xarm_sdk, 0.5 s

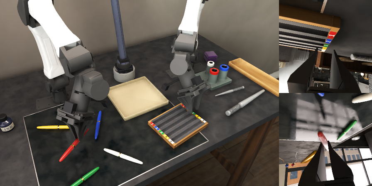R 357 -261 73, 43 -45 -79, 73 68 0, 11. L 342 163 35, 65 19 -74, -28 96 1, 32. Camera 876 -250 645, -72 27 -64, 35 94 -1
right.set_servo_cartesian([357.5, -261.1, 73.0, 179.6, 38.3, 132.9])
right.set_gripper_position(129)
left.set_servo_cartesian([341.7, 163.5, 34.7, 179.4, 42.4, -164.2])
left.set_gripper_position(363)

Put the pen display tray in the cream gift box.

right.set_servo_cartesian([357.7, -261.1, 72.8, 179.6, 38.3, 132.9])
right.set_gripper_position(16)
left.set_servo_cartesian([342.9, 163.3, 23.3, 179.5, 42.6, -164.2])
